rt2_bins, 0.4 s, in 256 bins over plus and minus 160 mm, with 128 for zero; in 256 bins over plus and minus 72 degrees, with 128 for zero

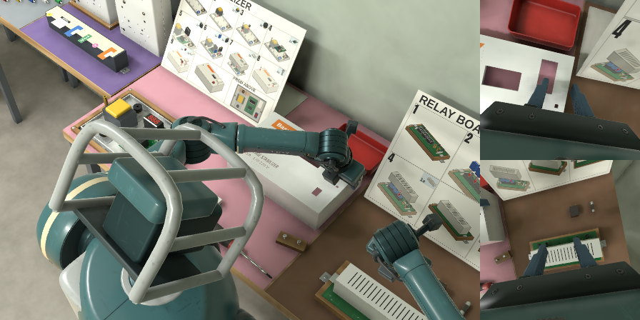R 446 -221 172, 42 0 -91, 1 -100 1, 51. L 631 30 74, 42 0 -91, -1 -100 0, 44. Base. Camera -223 -396 1214, 48 44 -76, 67 -74 0

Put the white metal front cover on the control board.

0 128 128 128 128 128 128 136 129 128 127 128 128 128 246 128 128 128
